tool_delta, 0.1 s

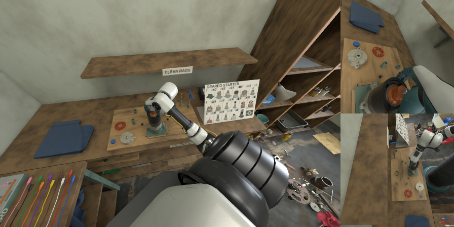R -101 520 457, 3 100 2, -85 1 52, 74, tips 16 3 125, 23 93 126, 5 93 125, -10 43 56, -22 42 51. Base. Head -44 49. Camera 724, 0 75 66, 100 0 0

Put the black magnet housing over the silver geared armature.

R501500501500500500486t500509500i500496501m500495500r500499500l501499500 B500500500 E501500
